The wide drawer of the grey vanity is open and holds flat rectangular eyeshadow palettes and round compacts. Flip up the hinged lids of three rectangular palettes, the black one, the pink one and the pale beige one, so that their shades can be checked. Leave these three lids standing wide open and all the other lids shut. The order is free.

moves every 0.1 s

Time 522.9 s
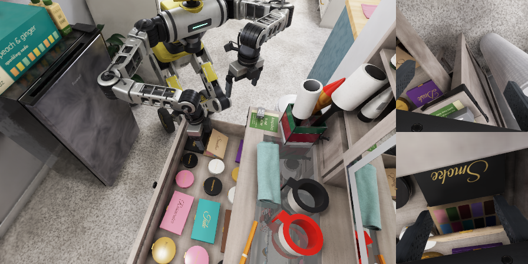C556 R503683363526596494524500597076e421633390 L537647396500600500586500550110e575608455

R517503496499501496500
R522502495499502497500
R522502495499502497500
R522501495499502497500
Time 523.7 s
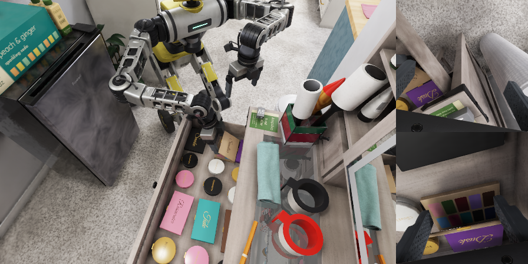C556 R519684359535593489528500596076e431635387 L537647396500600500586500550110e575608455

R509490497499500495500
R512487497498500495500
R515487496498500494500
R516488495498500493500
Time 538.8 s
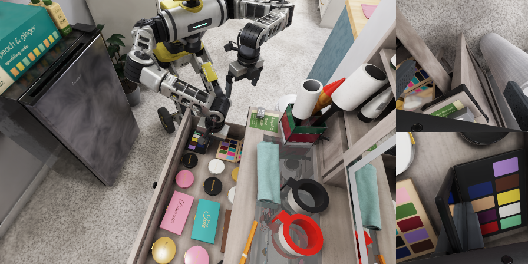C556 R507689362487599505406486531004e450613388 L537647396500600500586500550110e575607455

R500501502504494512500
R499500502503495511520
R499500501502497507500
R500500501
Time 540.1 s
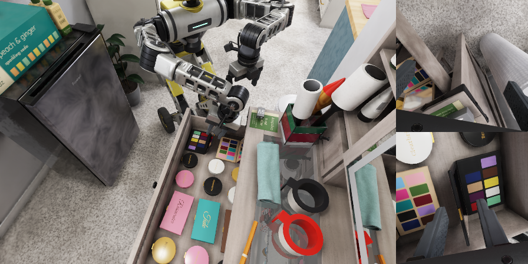C556 R511669360473596503407473525036e463606392 L537647396500600500586500550110e575607455

R481477462484499502500
R475483451481498502500
R473489445480498502500
R472493444480498502500
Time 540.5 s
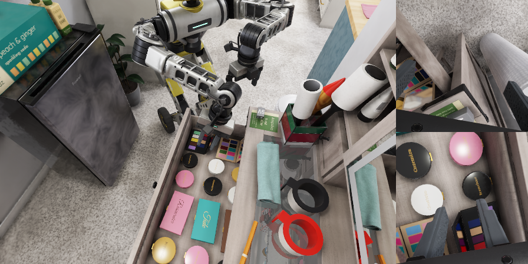C556 R502661343471594481407477529036e457602392 L537647396500600500586500550110e575607455

R472497443480498502500e486509494
R472501443480498502500e486516492
R473506443480498502500e489518493
R475510445480498502500e491522493
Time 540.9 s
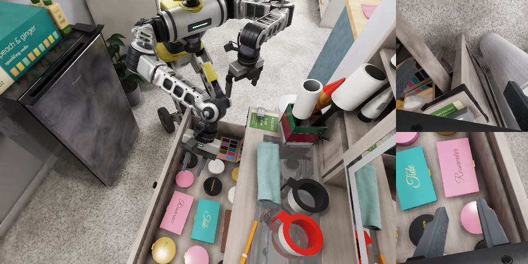C556 R491660318470584454407484532036e452607390 L537647396500600500586500550110e575607455

R478516453482498502500
R483519463486498502500
R491512479492499501500
hold
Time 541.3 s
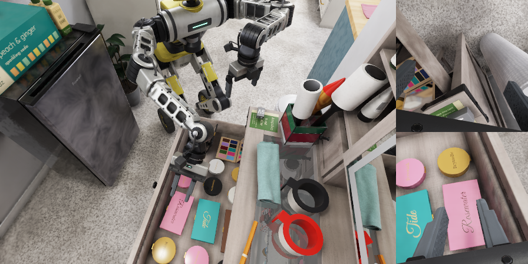C556 R482667299469570436406489533036e451615388 L537647396500600500586500550110e575607455

R501501500
hold
hold
hold
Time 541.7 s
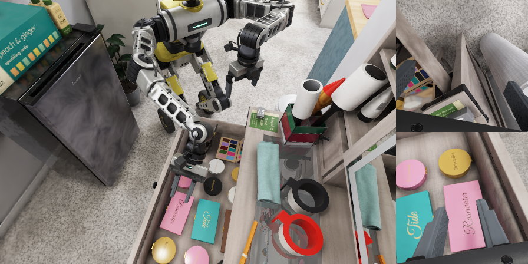C556 R482667299469569435406489533036e451615388 L537647396500600500586500550110e575607455

R498513494499499500500
R495525487
R494530484
R495527486
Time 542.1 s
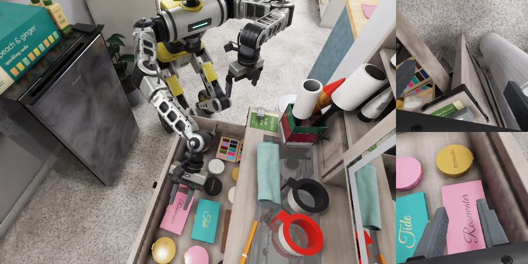C556 R480675295470569434406489532036e454622387 L537647396500600500586500550110e575607455

R498526492
R500523497
R500515500
R500508500
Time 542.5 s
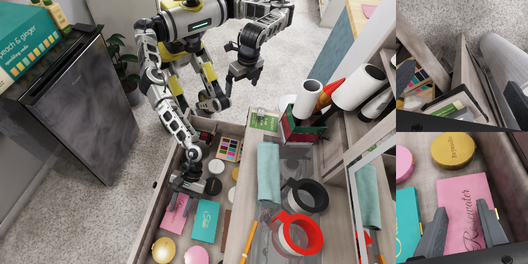C556 R480685293470569434406490532036e458630388 L537647396500600500586500550110e575607455

R500505500
R501504500
R503504500
R506504499
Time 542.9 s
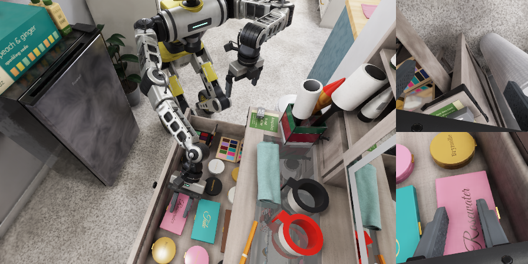C556 R480686293470569434406490533036e459631388 L537647396500600500586500550110e575607455

hold
hold
hold
R501498501
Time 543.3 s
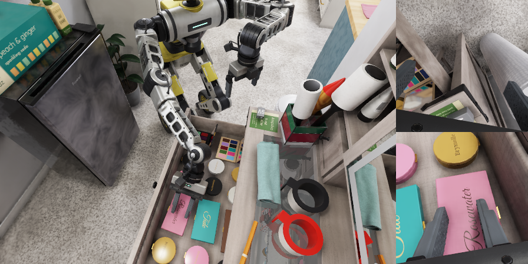C556 R481686292470568434406490533036e461632389 L537647396500600500586500550110e575607455

R501494501
R501493505500500497500
R501497510499500494500
R501501512499500493500
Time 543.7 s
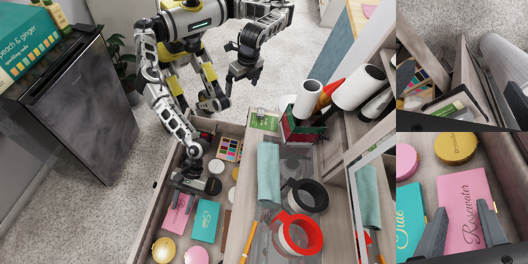C556 R482684295474570433405495532036e455627387 L537647396500600500586500550110e575607455

R502501512499500494540
R501500508500500496540
R500500503500500498540
hold
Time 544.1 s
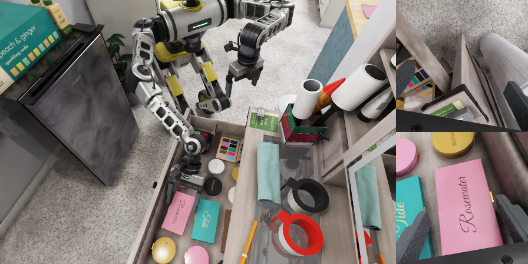C556 R482684298477571433405501532081e448624386 L537647396500600500586500550110e575607455

hold
R500503500
R500507500
R500508500
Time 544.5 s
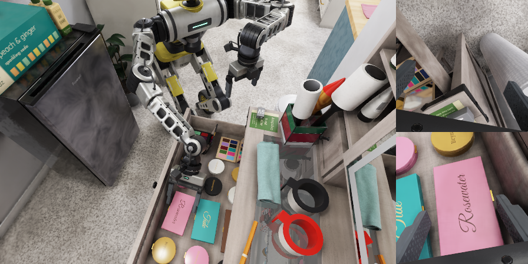C556 R482686298477571433405500532081e449625386 L537647396500600500586500550110e575607455

R500506500
R501504500
hold
R500500500
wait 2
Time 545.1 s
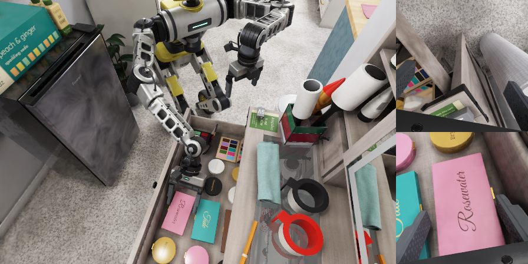C556 R482687298477571433405500532081e449626386 L537647396500600500586500550110e575607455

hold
R500499500
hold
hold
R500500500500500500484
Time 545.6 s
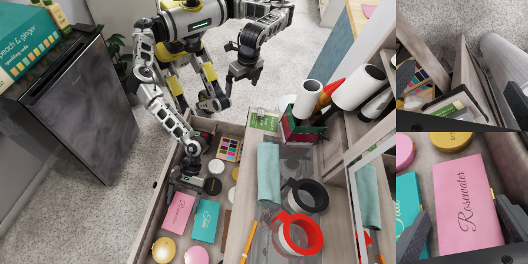C556 R482687298477571433405500532081e449626386 L537647396500600500586500550110e575607455

hold
hold
hold
R500500500501501501500
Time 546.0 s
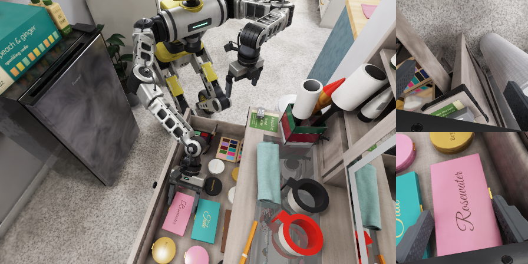C556 R482687298477571433405500532074e449626386 L537647396500600500586500550110e575607455

R500500503501504502500
R500500507501506502500
R500500508501508503500
R500499508502508503500
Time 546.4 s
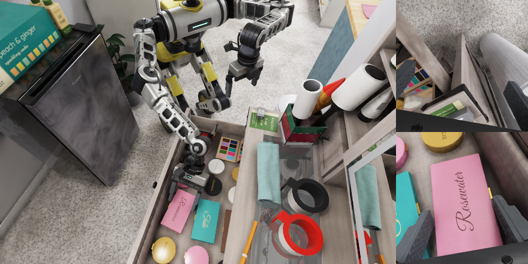C556 R482687301468571437409496542074e453626387 L537647396500600500586500550110e575607455

R499500506
R496500503
R494500501
R495500501501500501500
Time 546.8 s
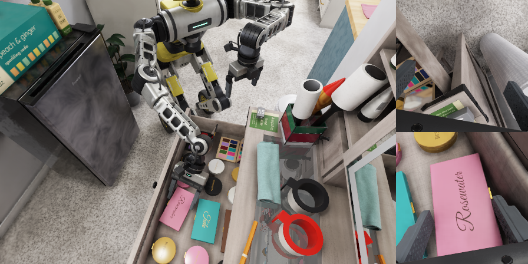C556 R481686302467571438410495543074e453626387 L537647396500600500586500550110e575607455

R497499500502501504500
R498498500503501508500
R498497499505501511500
R498497499505501511500
